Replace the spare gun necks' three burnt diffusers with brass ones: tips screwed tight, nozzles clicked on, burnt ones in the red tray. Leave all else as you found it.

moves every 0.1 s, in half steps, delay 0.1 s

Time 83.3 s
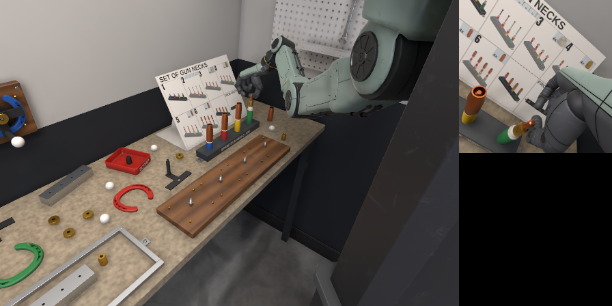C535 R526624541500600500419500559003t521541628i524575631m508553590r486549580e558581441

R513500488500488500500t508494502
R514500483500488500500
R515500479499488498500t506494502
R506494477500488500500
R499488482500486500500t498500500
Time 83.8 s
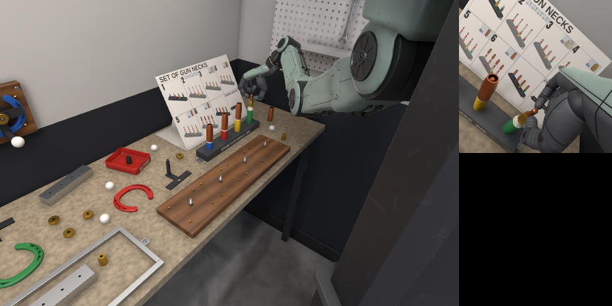C535 R529624537500600500413500549009t528535630i524575631m508553590r486549580e560580442

R497494490500476500500t495502499
R498498499500464500500t495503499
R500500500499460498500t497502499
R500498500500468500500t498501500
R500498500500484500500
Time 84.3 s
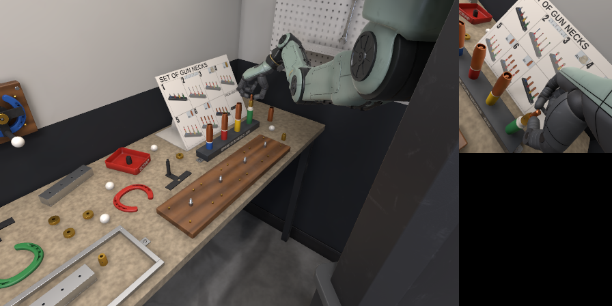C535 R528623536500600500403500524007t523537629i524575631m508553590r486549580e561572447

hold
hold
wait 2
Rt500502500i500497500
Rt500504500i500495500
R499498498
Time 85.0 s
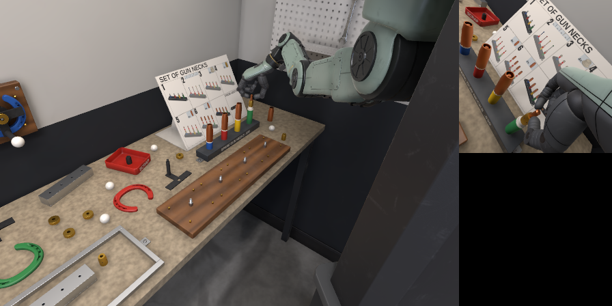C535 R529623536500600500402500520004t522539629i524572631m508553590r486549580e561568449

Rt500504500i501495500
Rt500503500i501495500
Rt500503500i501495500
Rt500502498i500496498
Rt502513491i503487491m500500497r500500497
Rt504523485i505479484m500499496r500500496
